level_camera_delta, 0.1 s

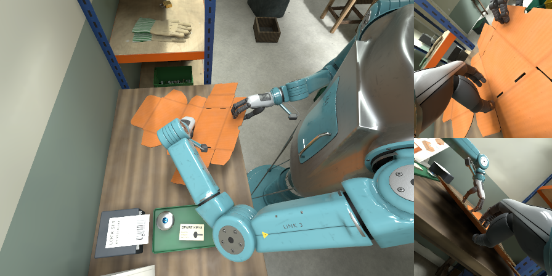R 143 611 444, -54 84 -7, -83 -54 -12, 29, tips 15 25 124, 21 69 125, 4 69 125. L -54 639 361, -4 100 0, -15 0 -99, 51, tips 14 -14 124, 21 -81 126, 4 -80 125. Base. Camera 684, 2 87 49, 100 -2 0

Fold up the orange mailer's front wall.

R504518498500497503501t500500500m500500500 L535506509499507497501t500500500i500500500m500500500 B500500500
